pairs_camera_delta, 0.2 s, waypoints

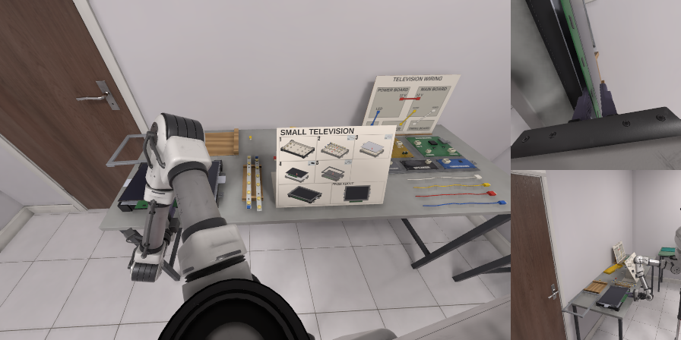R -296 117 669, -5 -63 77, -1 -78 -63, 16. Base. Camera 625, 0 -70 -72

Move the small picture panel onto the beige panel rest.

position x=+0 y=-1 z=-1 rotation rx=+0.1 ry=-0.1 rz=+0.0 grip=-16 | base forward=+0 left=+0 turn_left=+0.0
